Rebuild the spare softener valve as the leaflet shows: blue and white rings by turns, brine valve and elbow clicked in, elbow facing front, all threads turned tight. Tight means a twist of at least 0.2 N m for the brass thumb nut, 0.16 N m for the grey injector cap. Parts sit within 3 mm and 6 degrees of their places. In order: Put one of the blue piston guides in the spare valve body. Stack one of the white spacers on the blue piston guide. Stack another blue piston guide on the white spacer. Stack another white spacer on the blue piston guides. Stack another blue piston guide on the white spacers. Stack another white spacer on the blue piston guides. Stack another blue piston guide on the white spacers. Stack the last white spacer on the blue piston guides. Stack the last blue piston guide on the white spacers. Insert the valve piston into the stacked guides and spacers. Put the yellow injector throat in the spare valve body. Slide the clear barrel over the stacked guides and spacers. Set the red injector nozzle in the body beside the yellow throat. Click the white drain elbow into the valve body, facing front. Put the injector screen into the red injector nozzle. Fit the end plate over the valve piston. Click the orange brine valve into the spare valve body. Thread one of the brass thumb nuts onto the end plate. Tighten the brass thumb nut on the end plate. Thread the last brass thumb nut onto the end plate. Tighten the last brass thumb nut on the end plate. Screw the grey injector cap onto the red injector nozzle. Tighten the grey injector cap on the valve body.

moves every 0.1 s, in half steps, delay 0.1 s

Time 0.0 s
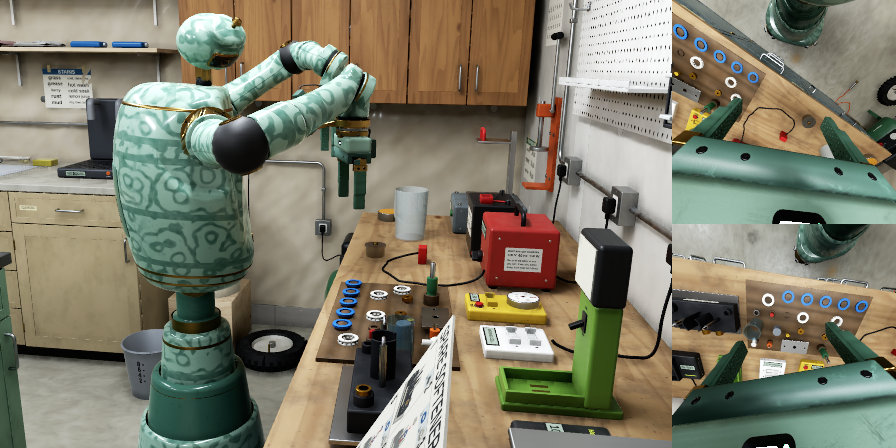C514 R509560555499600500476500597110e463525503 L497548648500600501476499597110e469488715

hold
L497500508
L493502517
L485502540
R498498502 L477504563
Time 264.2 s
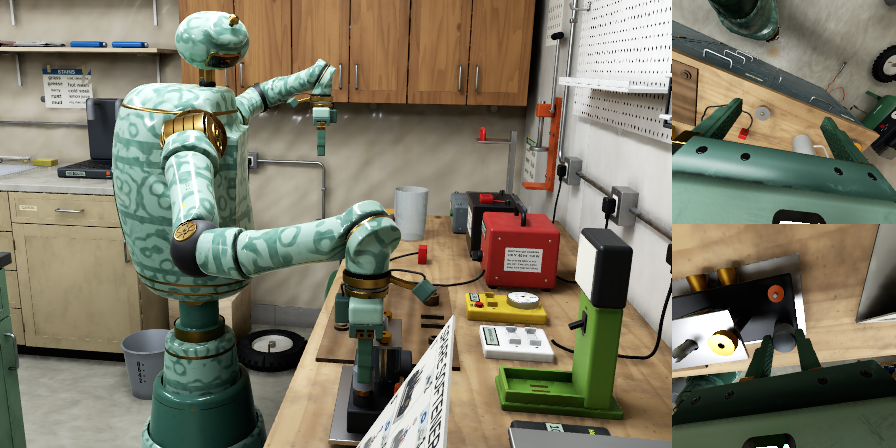C514 R514607465500600500497500400031e448565491 L489556708500600501495499600110e439519756

R498506500
hold
hold
R500506500500546500500e498502500
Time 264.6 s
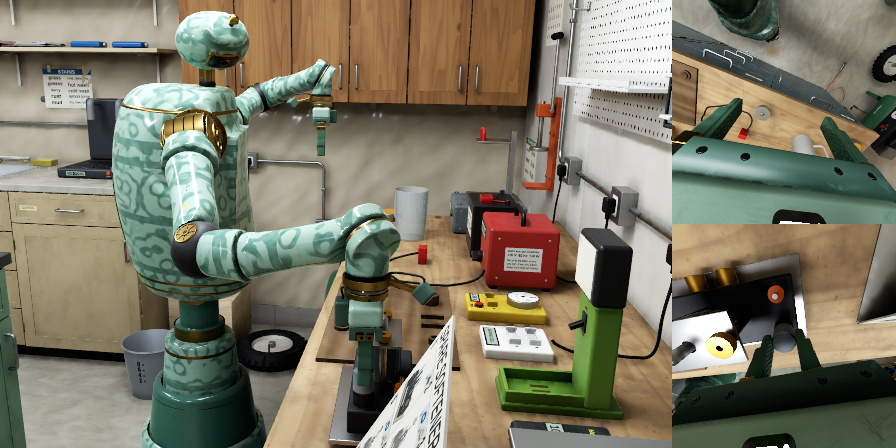C514 R514607465500600500496500400031e448566492 L489556708500600501495499600110e439518756

R500506500500592500500
R500506500500610500500
R498506500500612500500e493488493
R500506500502614500500
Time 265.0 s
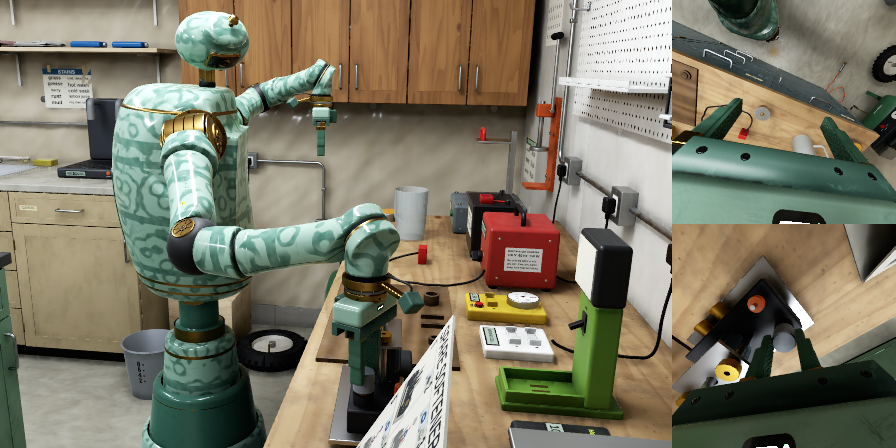C514 R513607465500600500439500421031e447564490 L489556708500600501495499600110e439519756

R500506500502614500500
R500506500502614500500
R500504500502612500500e497488493
R500504500502612500500
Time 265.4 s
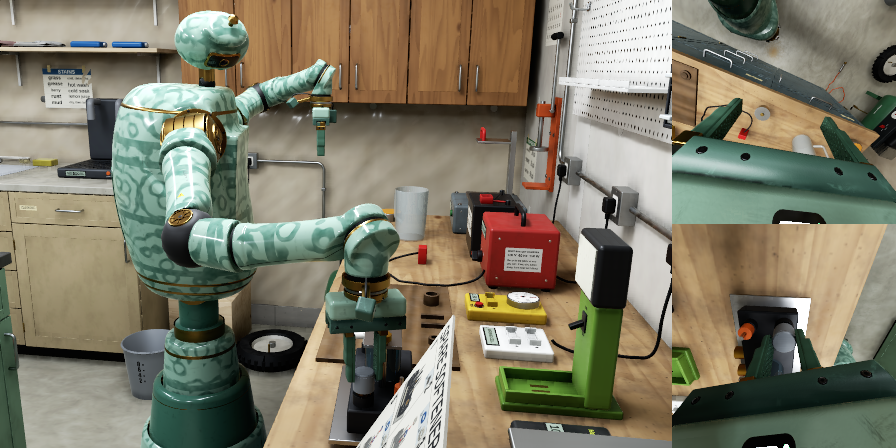C514 R513607465500600500400500491031e446560489 L489556708500600501495499600110e439518756

R500504500500614500500
R502504500500614500500
R502504500502614500500e499486494
R502504500502614500500
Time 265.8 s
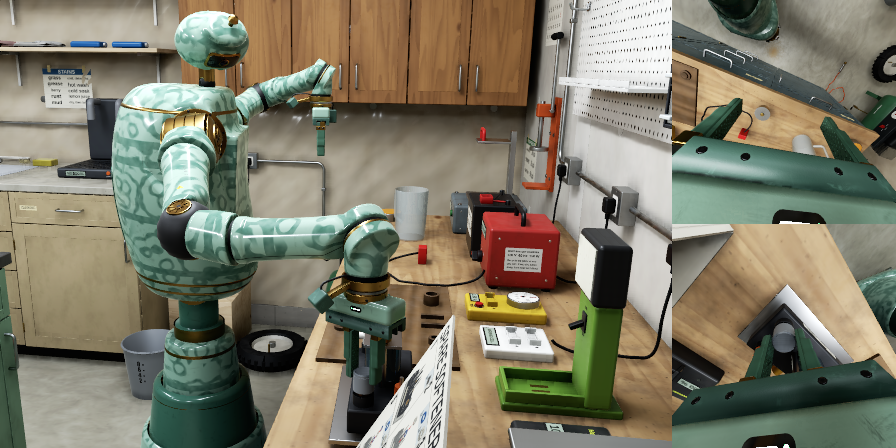C514 R513608465500600500425500567031e445556487 L489556708500600501495499600110e439518756

R502504500500612500500
R502504500502612500500
R502504500502614500500e501486496
R502502500500614500500
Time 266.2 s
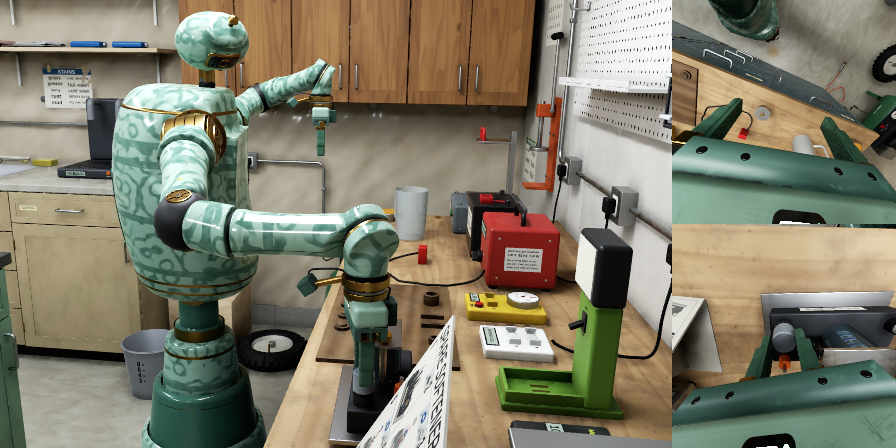C514 R513608465500600500498500600031e444552485 L489556708500600501495499600110e439519756

R502502500500612500500
R502502498502612500500
R502502498500614500500e502492498
R502502498500614500500
